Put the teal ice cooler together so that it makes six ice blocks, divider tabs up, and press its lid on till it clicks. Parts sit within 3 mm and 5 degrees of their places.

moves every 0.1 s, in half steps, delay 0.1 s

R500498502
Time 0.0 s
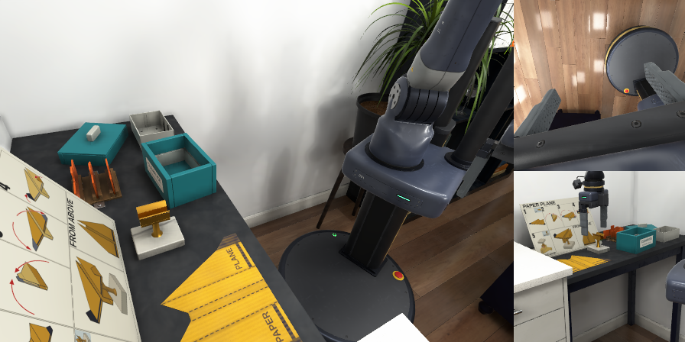C535 R601568334500600501426500567110e608475411

B502497500
B506489500
B512477500
R493500503 B518466500
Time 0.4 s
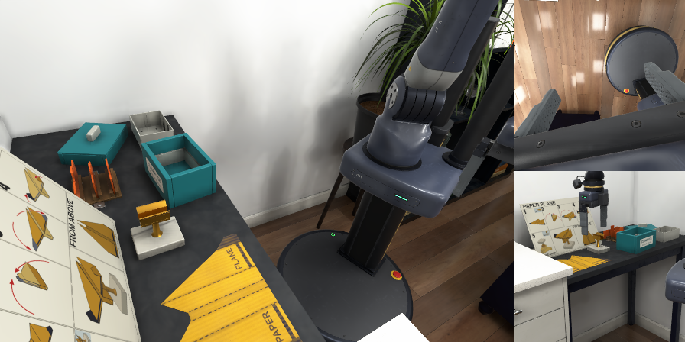C535 R598568335500600501426500567110e606475412

B523457500
B526451500
B528447500
B528446500
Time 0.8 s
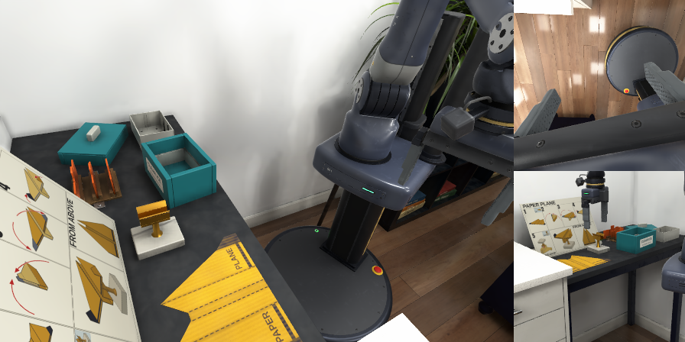C535 R576568340500600501426500567110e586475417

B529446500
B528448500
B524454500
B520462500
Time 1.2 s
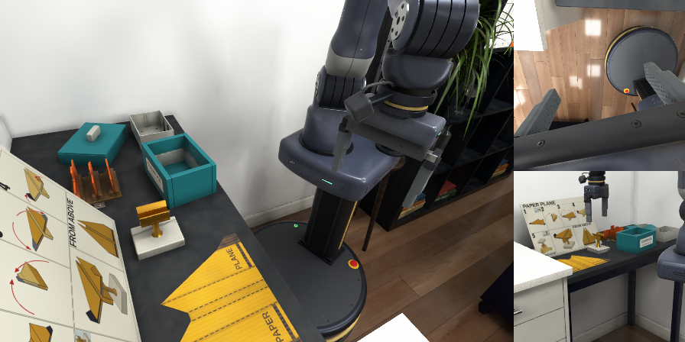C535 R551568347500600501426500567110e561475423

B515472499
B509483500
hold
hold
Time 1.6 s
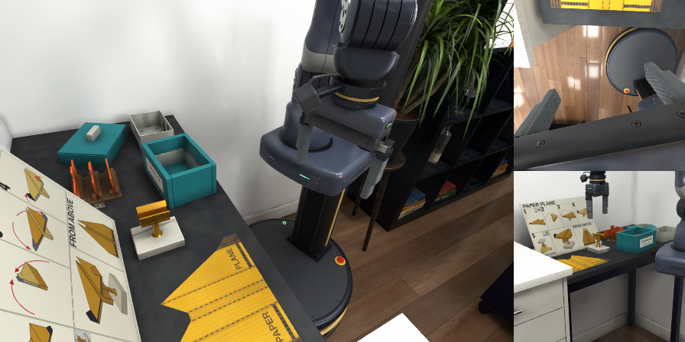C535 R538568350501600501426500567110e546475427

hold
hold
hold
R492502511500498500460
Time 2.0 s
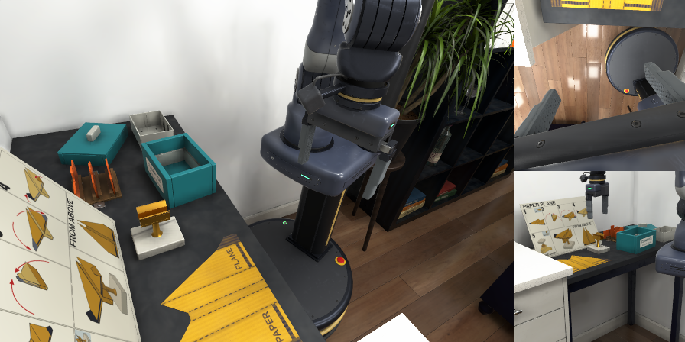C535 R539568350500600501426500567110e546475427

R482506523500494500460
R468512543500488500460
R455516561500484500460
R444520576500482500460
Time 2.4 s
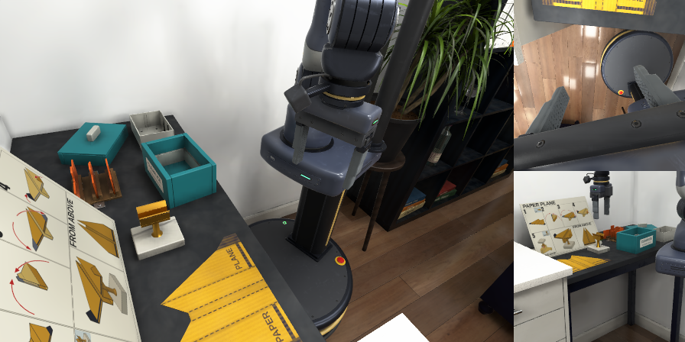C535 R534570356500600501422500562081e546474430

R439522581500480500460
R437524582500478500460
R435526584500478500463
R437524582500478502500
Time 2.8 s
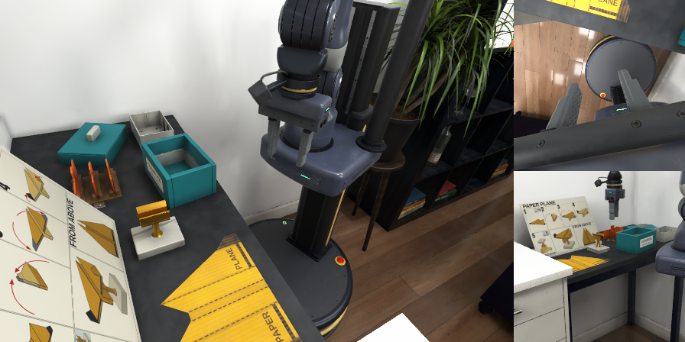C535 R521575373501600500413501549045e545473441

R437524582502478502500
R437524582502478502500
R435524584500478500500
R437524582500478500500
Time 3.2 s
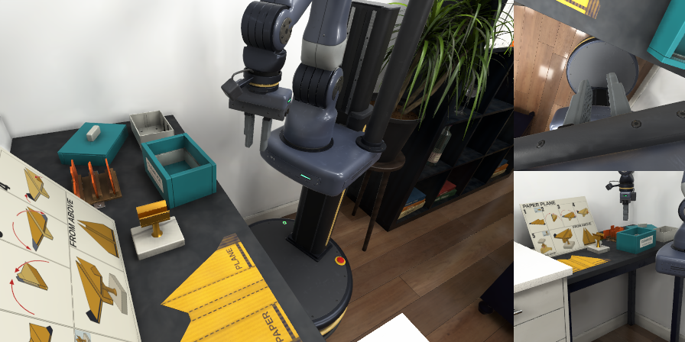C535 R507581391501600500406501534022e546472447

R437524582502478502500
R435524582502478502500
R435526584502478502500
R435526582502478502500
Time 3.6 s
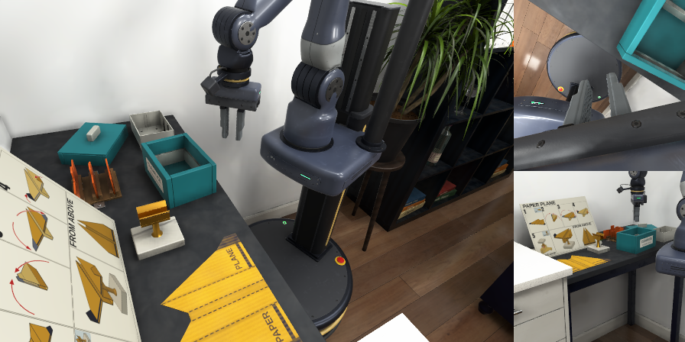C535 R493586409501600499402501518022e545472448

R435524584502478500500
R433524584502478500500
R435524584502478502500
R435524584502478502500
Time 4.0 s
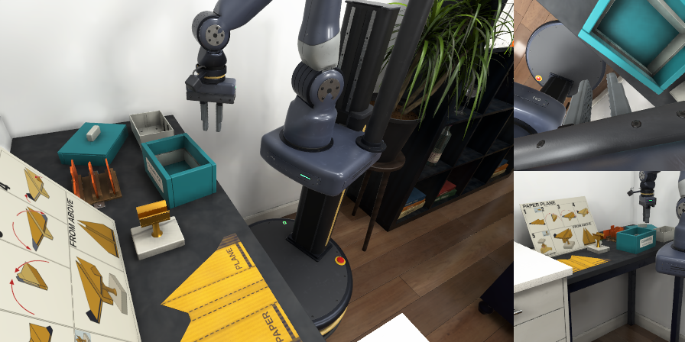C535 R480592427501600499400501502022e537473447

R435524582502478500500
R435526582502478500500
R435526582502478502500
R435524582502478502500
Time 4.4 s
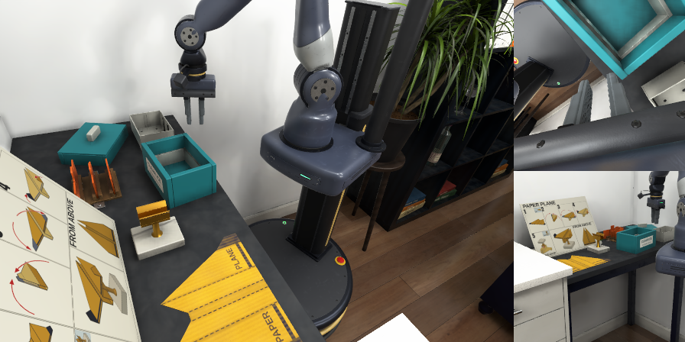C535 R466597445501600499401500485022e524475449

R435524584502478500500
R437524582502478500500
R435526582502478500500
R435526582500478500500
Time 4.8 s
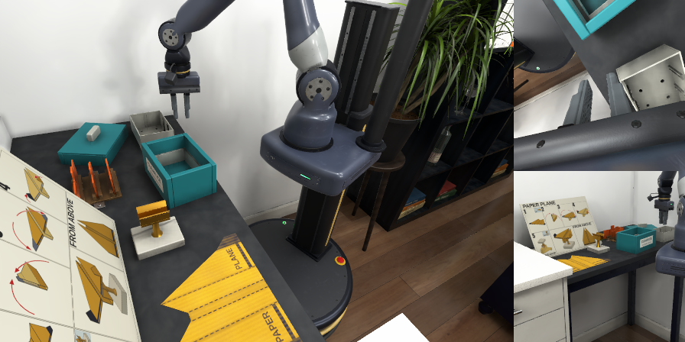C535 R452602462500600500405500468022e510480455

R437524580500480502500
R440522575502480502500
R448520564502482500500
R463514548502488500500
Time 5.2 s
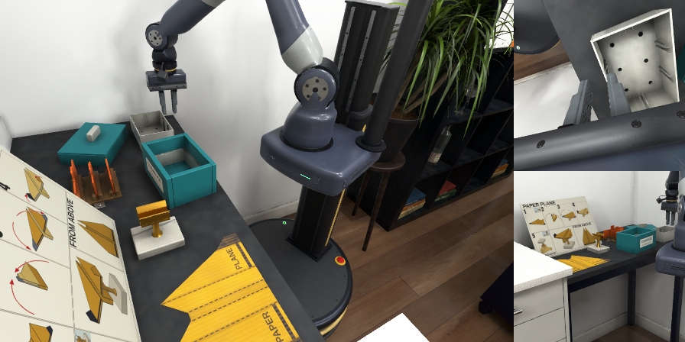C535 R438608479500600499411500454022e498488464

R479506529502492502500
R490502512
R498500502500500500500
hold
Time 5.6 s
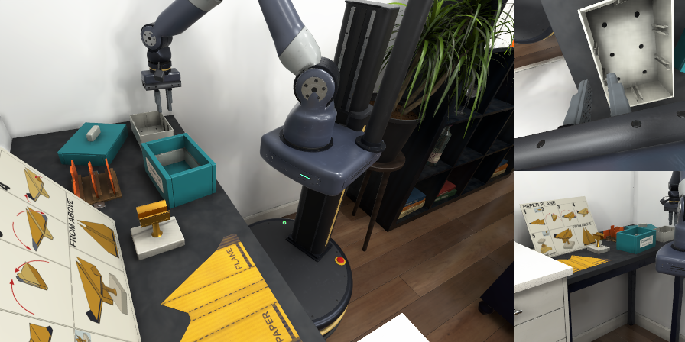C535 R434609485500600500414500450022e493492468

hold
R502500500
hold
hold
R504498499
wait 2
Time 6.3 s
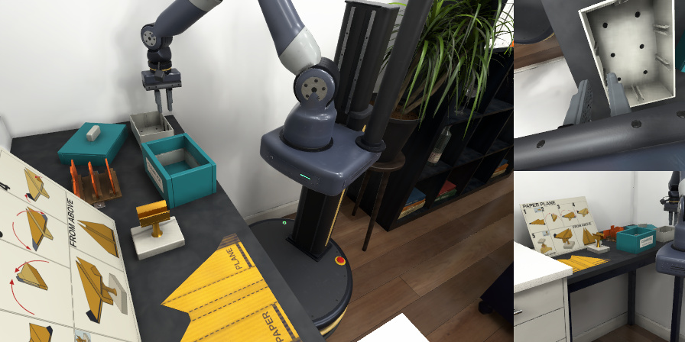C535 R434609485500600500413500450022e493492468

hold
R500510498
R501522494
R501538494
R501546496
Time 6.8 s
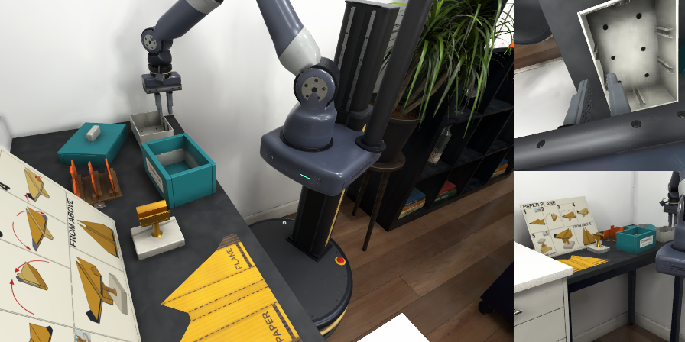C535 R434612484500600500413500450022e492493468

R500540498
R502528498500500500478
R502516498
R502506500
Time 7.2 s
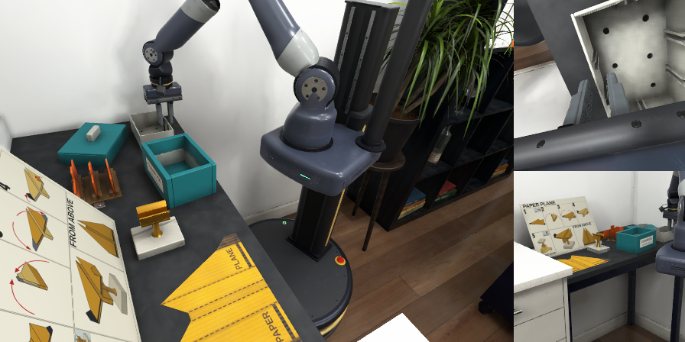C535 R435621484500600500413500450018e488497469

R500502500
hold
hold
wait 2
R500488500
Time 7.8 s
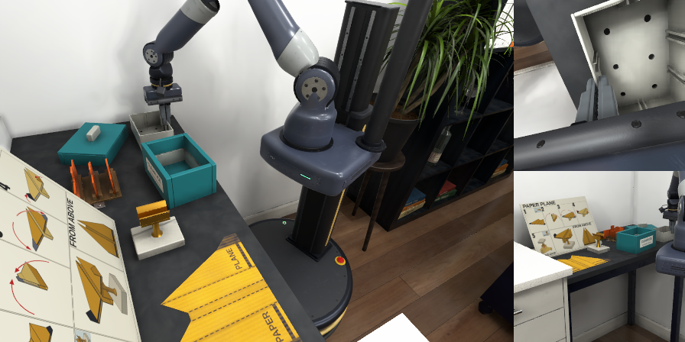C535 R435621484500600500413500450002e487498469

R502472500
R502446498500500502500
R503424494
R509408481499498504500
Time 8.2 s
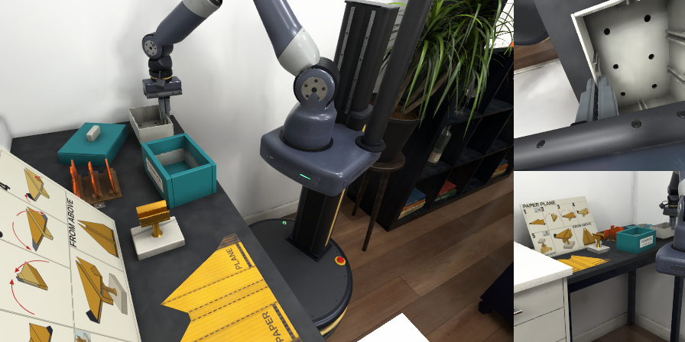C535 R435613484500600500413500450002e491495468

R516410464501496506500
R526422444501496506500
R535438429499496504500
R539456415499496504500
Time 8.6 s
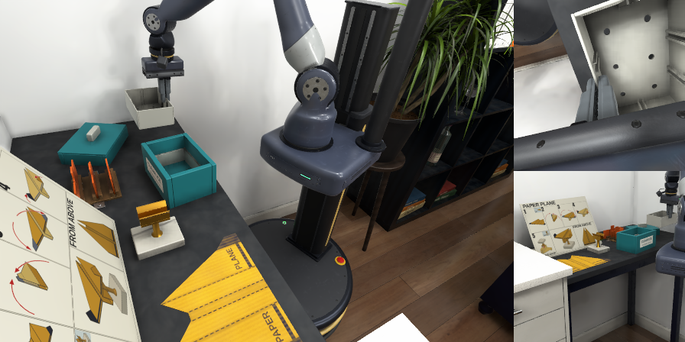C535 R439595474496600500415497448002e504484462

R542472410499496506500
R542486408499496506500
R543494406499496506500
R543502404499496504500
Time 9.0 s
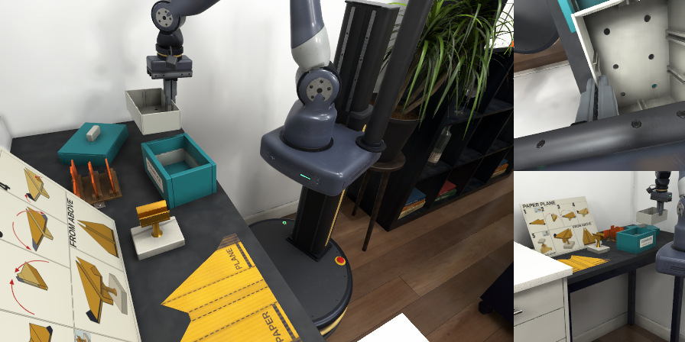C535 R448590455492600500417494445002e517478453

R543508406497496504500
R539512414497496506500
R535512427
R525510448500498502500
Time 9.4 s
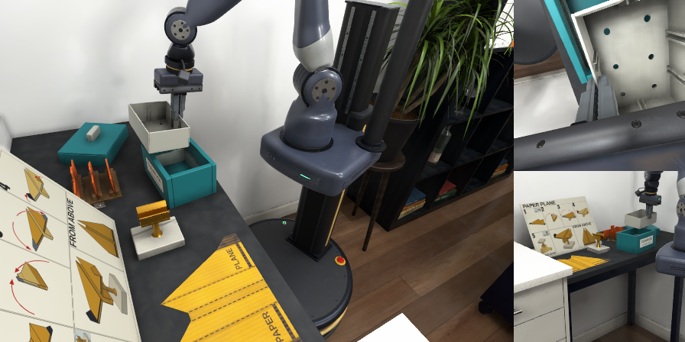C535 R457592436489599500418490443002e524476447

R514506468500498502500
R507502485
hold
hold
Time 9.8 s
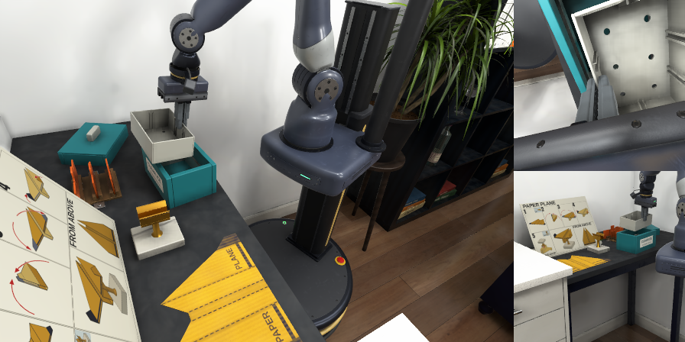C535 R460593430488599500419490442002e525475445

hold
hold
hold
R498498500
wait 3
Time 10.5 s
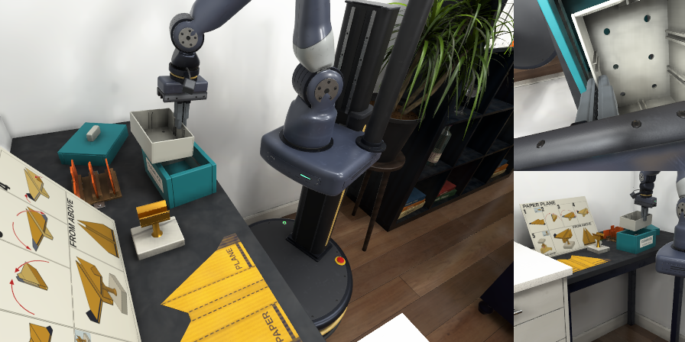C535 R460593429488599500419490442002e525475445

R514504498500502502500
R529510495
R536512492
R536514492
R534510494
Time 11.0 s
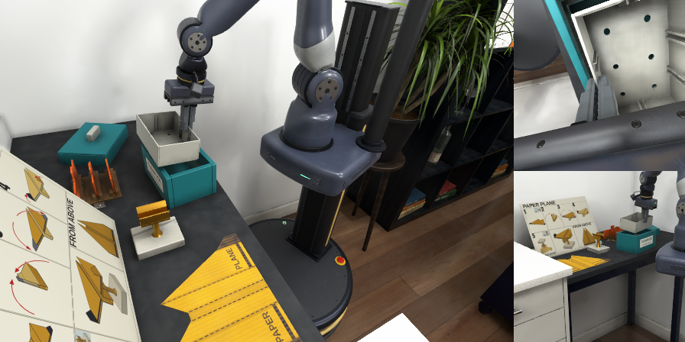C535 R465595428487599500419489443002e527475445

R527506495
R521502498
R513502498
R504506499499500492500
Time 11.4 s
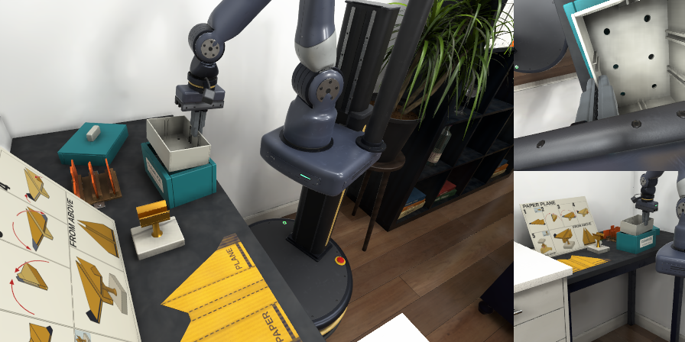C535 R471597427487599500419489443002e530474445

R498512498501500484500
R496520499499500482500
R496524499498500486500
R496528499499500492500
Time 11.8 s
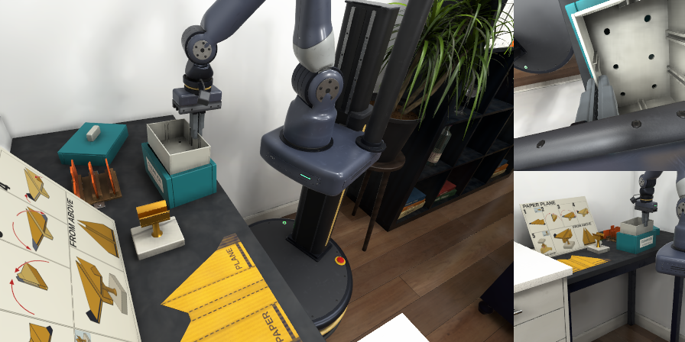C535 R470599427495600500418496443002e525475444

R496528499501500496500
R496526501
R498522502
R500514500
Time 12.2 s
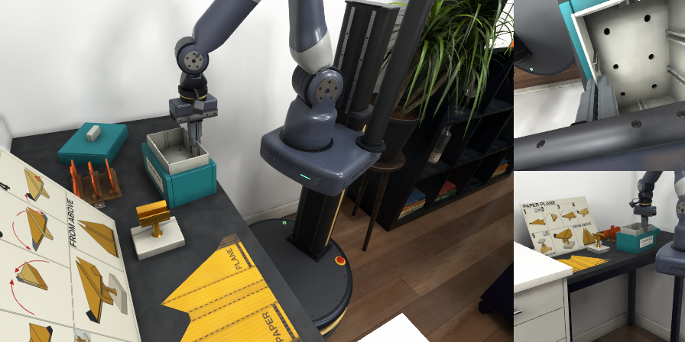C535 R469605427500600500418500443002e517478442

R500508500500500500520
hold
R500500500
hold
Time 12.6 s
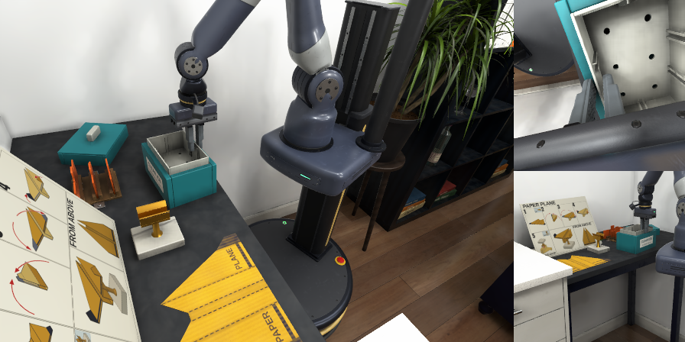C535 R469608427500600500418500443017e515479441

hold
hold
R500488502
R500474502500500502496
R494452499
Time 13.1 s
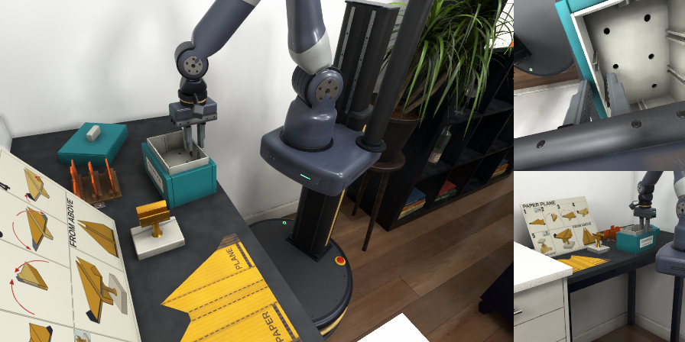C535 R469607427500600500418500443022e516479441

R485436493500502500500
R456440484
R427458475500504498500
R408478470500504498500
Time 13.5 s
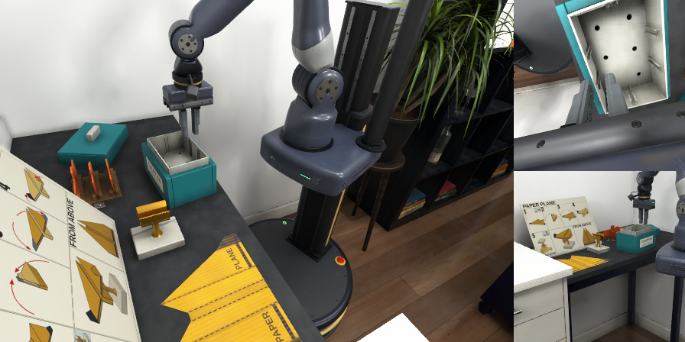C535 R465595426499600500417499444018e522476443

R404494469500504500500
R404508467500504500500
R406514467500504500500
R408518470498504502500
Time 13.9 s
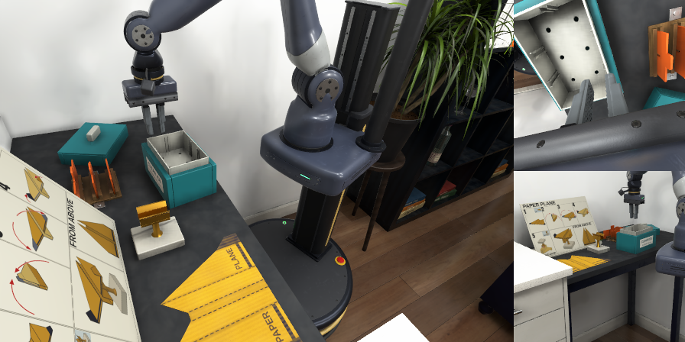C535 R444593418500600500416500446018e508483438

R406522469498504502500
R410524470500504502500
R412526470500504502500
R410528470500504502500
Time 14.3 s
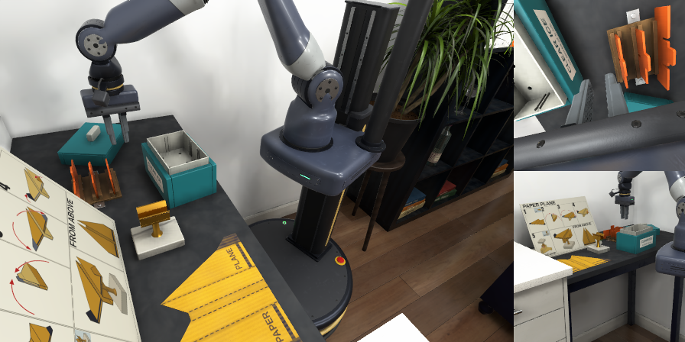C535 R426597412500600500414500449018e492494433

R412528470500504500500
R422526472500504500500
R431524476
R450516483500502502500
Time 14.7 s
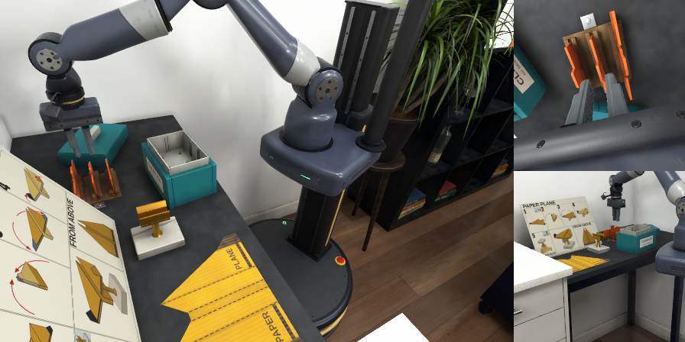C535 R405604404501600500412501452018e478510428

R469510491
hold
R498500500
hold
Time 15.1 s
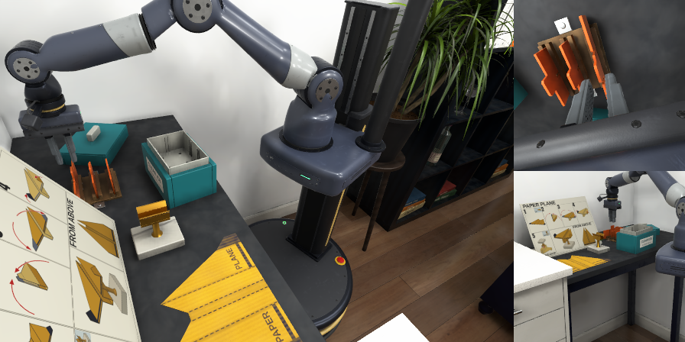C535 R397607402501600500412501452018e472519427

hold
hold
hold
R504496503
hold
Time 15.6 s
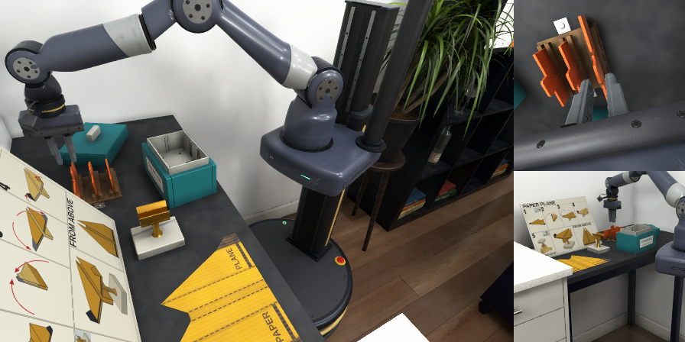C535 R397607402500600500412500452018e472519427

hold
hold
R504510501
R504524499498500500500
R504540499
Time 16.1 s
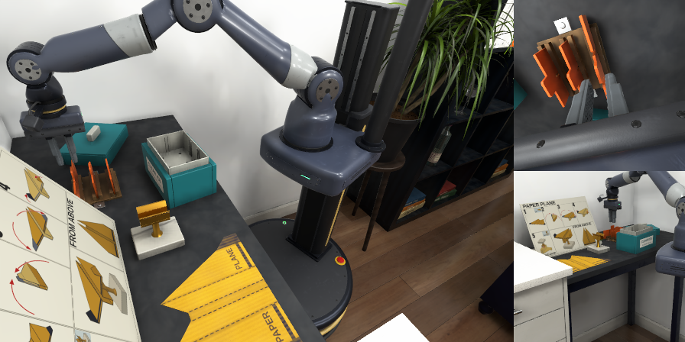C535 R397608402500600500412500452018e473519427

R504548499
R502542500
R502530500500500502482
R502516500
